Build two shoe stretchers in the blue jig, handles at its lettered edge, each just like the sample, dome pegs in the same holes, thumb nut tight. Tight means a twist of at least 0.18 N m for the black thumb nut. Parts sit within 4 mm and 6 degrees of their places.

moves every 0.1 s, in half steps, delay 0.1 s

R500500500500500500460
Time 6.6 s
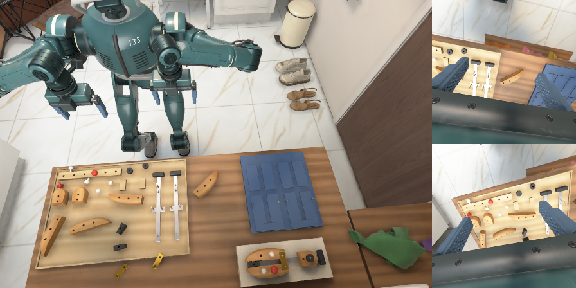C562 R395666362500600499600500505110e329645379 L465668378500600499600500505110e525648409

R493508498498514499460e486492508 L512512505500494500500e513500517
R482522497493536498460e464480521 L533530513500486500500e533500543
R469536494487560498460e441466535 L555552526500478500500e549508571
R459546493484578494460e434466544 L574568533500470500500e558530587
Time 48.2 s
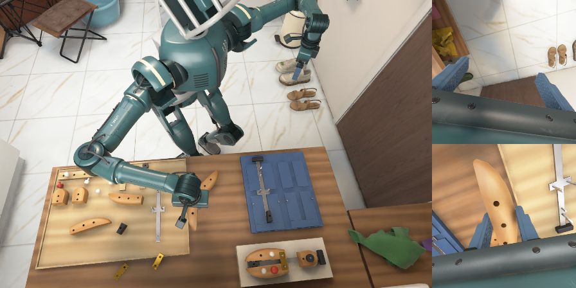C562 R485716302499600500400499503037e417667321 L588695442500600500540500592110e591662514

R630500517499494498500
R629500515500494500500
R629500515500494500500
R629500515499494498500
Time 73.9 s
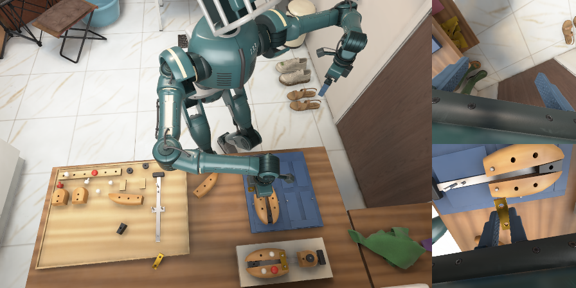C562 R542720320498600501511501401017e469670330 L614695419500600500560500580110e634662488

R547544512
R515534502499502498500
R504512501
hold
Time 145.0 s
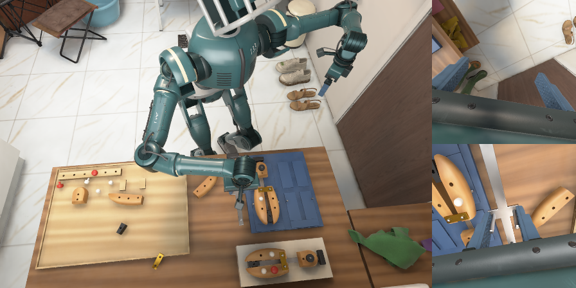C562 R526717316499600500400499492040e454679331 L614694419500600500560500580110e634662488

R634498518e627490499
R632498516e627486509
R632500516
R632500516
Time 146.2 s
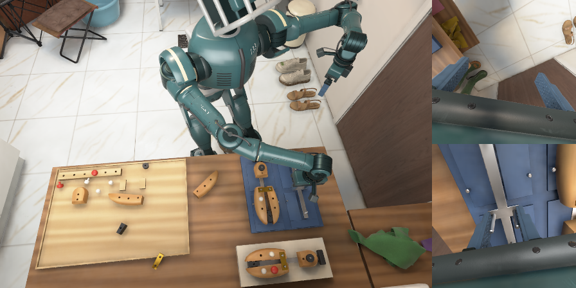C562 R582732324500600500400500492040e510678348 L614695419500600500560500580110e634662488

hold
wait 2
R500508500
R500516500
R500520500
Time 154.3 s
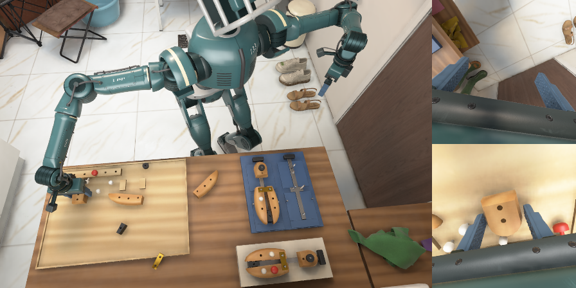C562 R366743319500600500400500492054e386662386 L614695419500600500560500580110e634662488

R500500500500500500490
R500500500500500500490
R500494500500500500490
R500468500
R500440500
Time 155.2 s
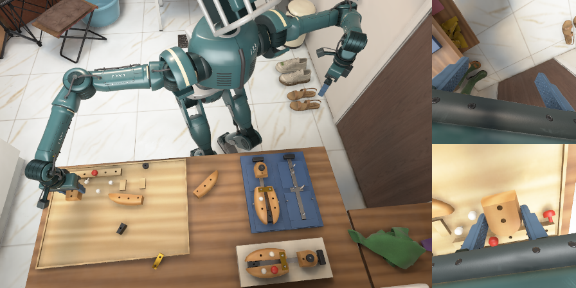C562 R366728319500600500400500491053e386660390 L614694419500600500560500580110e634662488

R498500501
hold
R502494499
R513470501
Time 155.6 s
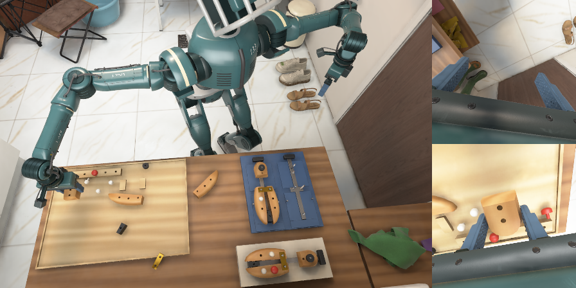C562 R366728319500600500400500492053e386659390 L614694419500600500560500580110e634663488

R528446502
R567448508e496490528
R606468513
R629486515
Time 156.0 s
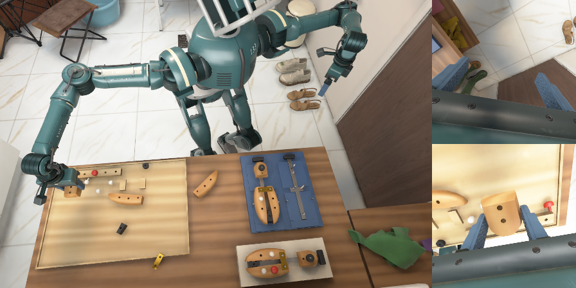C562 R376719320500600500400500492053e385657395 L614694419500600500560500580110e634662488

R634498518
R636502517e500500500
R636502517e502506485
R636500517e503508474
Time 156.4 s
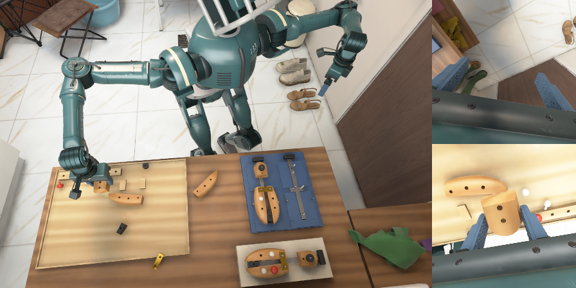C562 R403718324499600500400499492053e385656396 L614695419500600500560500580110e634662488

R636502517e505510461
R636502517501500498500e510514447
R636502517e513520436
R634502518e520528424
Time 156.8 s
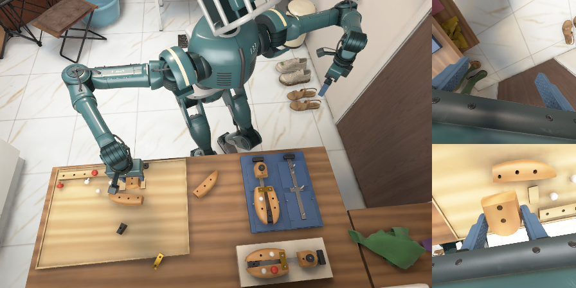C562 R431718328499600500400499492053e387659386 L614695419500600500560500580110e634662488

R634500516
R634500516
R634500518502500499500
R634502518
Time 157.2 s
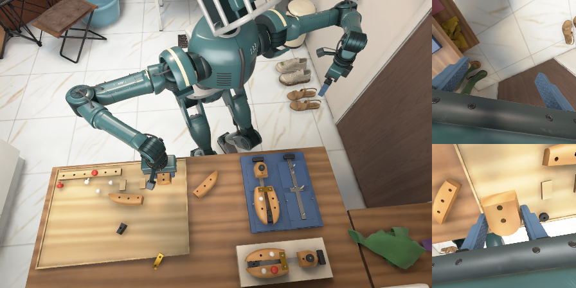C562 R458718331500600500400500492053e395667366 L614695419500600500560500580110e634662488

R634502518
R634500516
R634500518e617538406
R634500518e626528418
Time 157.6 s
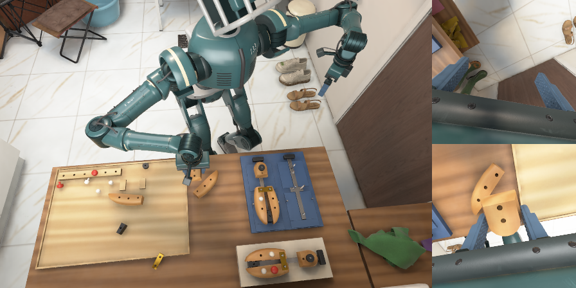C562 R486718335499600501400499492053e417677344 L614694419500600500560500580110e634662488

R632500518e628520432
R634502516e632516446
R634500516e634496458
R634500518e633486470
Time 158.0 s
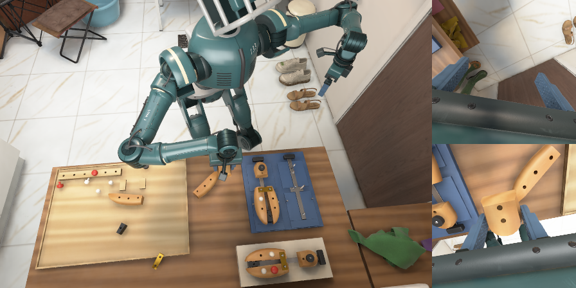C562 R514718339499600501400499492053e445679332 L614695419500600500560500580110e634662488

R632500518
R632500516
R634500516
R635500515
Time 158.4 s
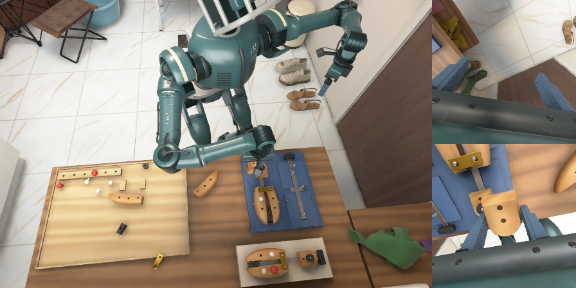C562 R541718342499600501400499492053e472678331 L614695419500600500560500580110e634662488

R634500516
R634500516
R627504514
R595524510
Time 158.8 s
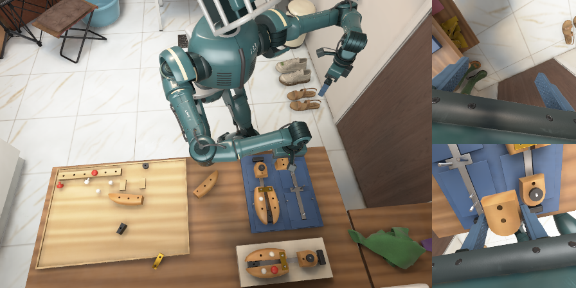C562 R569718346499600501400499492053e499675340 L614694419500600500560500580110e634662488

R555540505
R523532500
hold
hold
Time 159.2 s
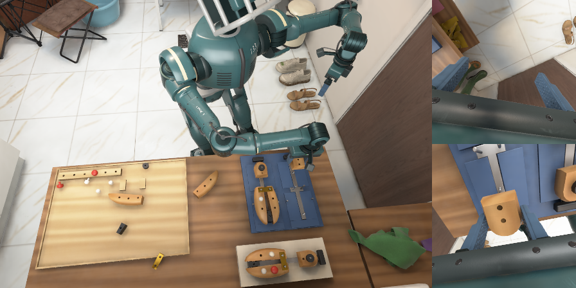C562 R580723348500600500400500492053e505677344 L614695419500600500560500580110e634662488

hold
hold
R501508498
R501516498
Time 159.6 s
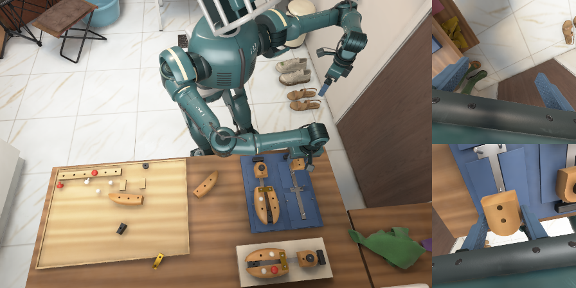C562 R580724347500600500400500492053e505677344 L614695419500600500560500580110e634662489

R500518500
R501516502
R501522502
R500532500
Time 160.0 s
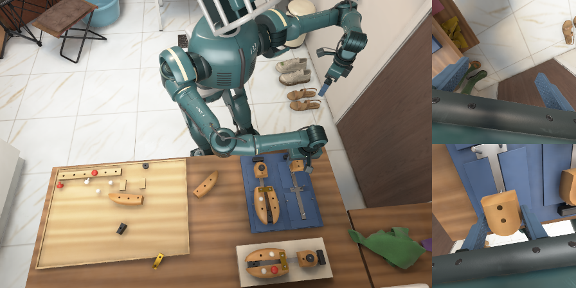C562 R580728348500600500400500492053e505679344 L614695419500600500560500580110e634662489

R500540500
R500540500
R500538500
R500534500
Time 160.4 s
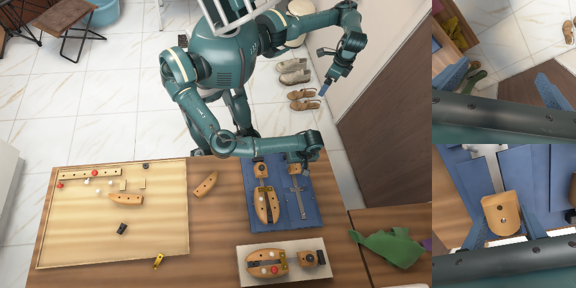C562 R580736347500600501400500492053e505683345 L614695419500600500560500580110e634662489

R498522501
hold
hold
R500506500501500502514
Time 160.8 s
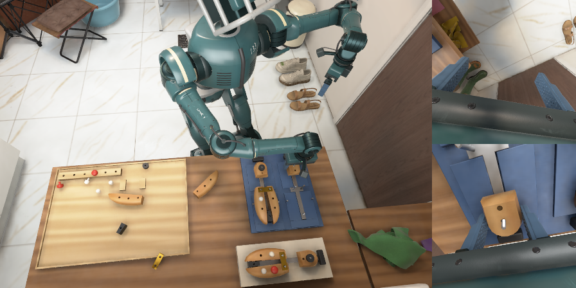C562 R580738347500600501400500492053e505684345 L614694419500600500560500580110e634662489

R500506500501500502511
hold
hold
R500494500
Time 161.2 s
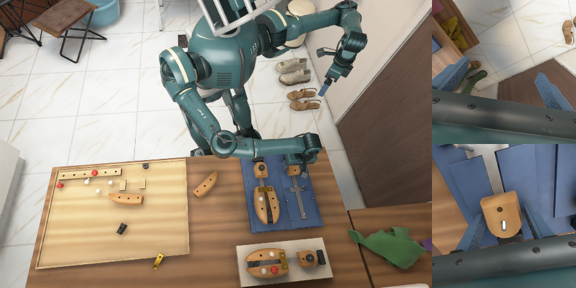C562 R580739348499600501400499492064e505684346 L614695419500600500560500580110e634662489

R499468498
R496436499
R472414498
R444412493500498500467
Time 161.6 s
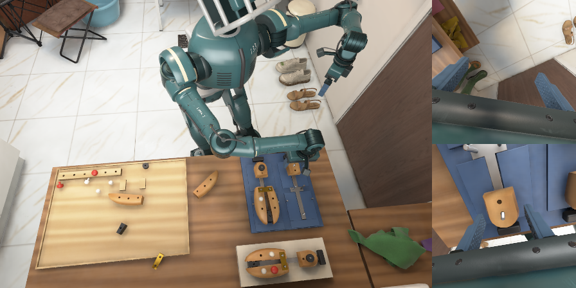C562 R578728347499600501400499492064e503679343 L614695419500600500560500580110e634662489

R409440488
R384474485
R369498485
R367502486
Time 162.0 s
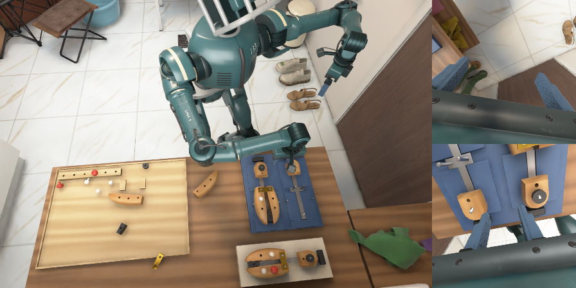C562 R556720344500600500400500491036e482677333 L614695419500600500560500580110e634662489

R368502488501498502500
R368502488
R366500488502498501500
R366500488502498499500
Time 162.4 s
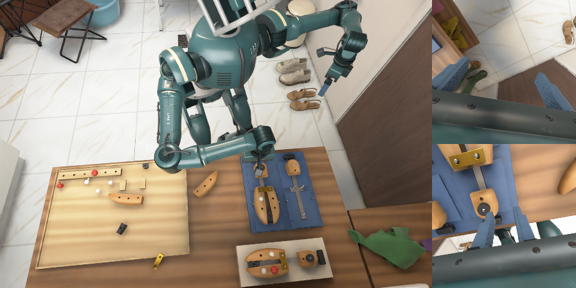C562 R529720342500600500401500490031e455678331 L614695419500600500560500580110e634662489

R368502488
R368502488501498502500
R368500488
R368500488501498502500
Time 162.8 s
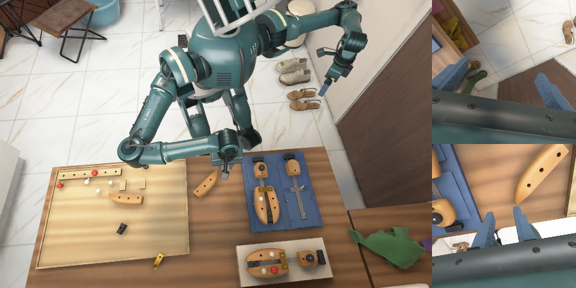C562 R502720339500600500401500489031e427677338 L614695419500600500560500580110e634662489

R366500488
R368502488
R368500488501498502500
R368500490
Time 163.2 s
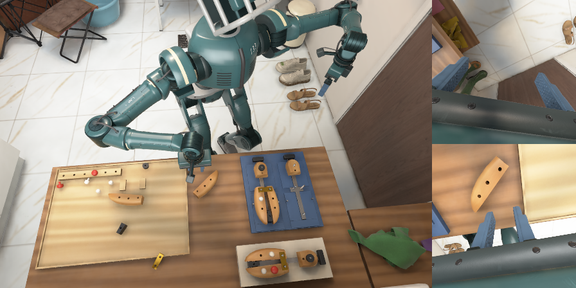C562 R474720336500600500401500487031e402670357 L614695419500600500560500580110e634662489

R368498490500498500500
R370500489e437462616
R368500490
R369500492
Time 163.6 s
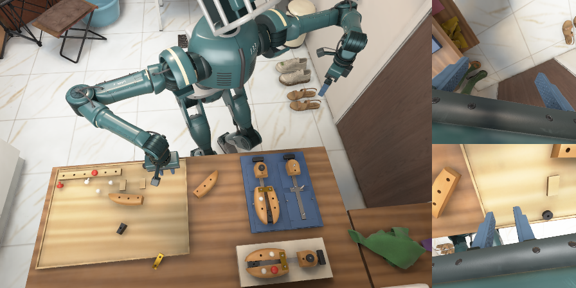C562 R447720334500600500401500487031e388662381 L614695419500600500560500580110e634662489

R369498492501498502500
R369500492e485480579
R368500490498498501500e491486569
R369500492498498501500e495490555
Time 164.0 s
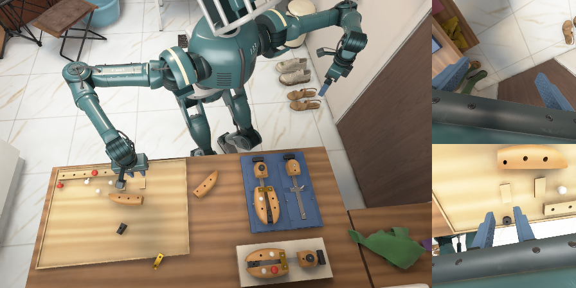C562 R419720332500600501401500486031e385657398 L614695419500600500560500580110e634662489

R369498492e497496540
R369498492e499500525
R369500492501498502500e499500513
R369500494e500502506
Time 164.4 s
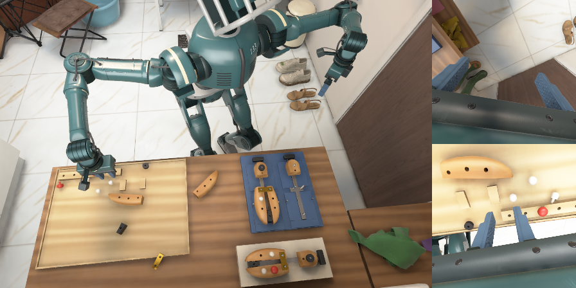C562 R392720330500600501401500485031e384657404 L614695419500600500560500580110e634662489

R369500494e500504492
R369500494499498502500e499510482
R369500492
R371504491
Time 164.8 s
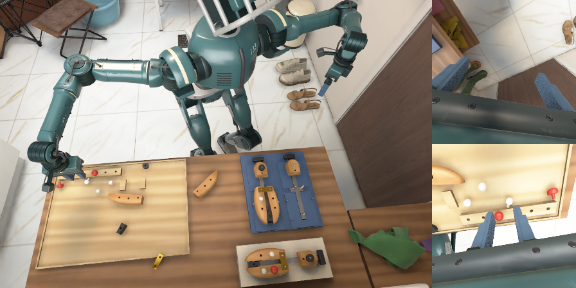C562 R364720329500600500401500484031e384659401 L614694419500600500560500580110e634662489

R381528492500498500500
R398552494
R436566493
R472562496
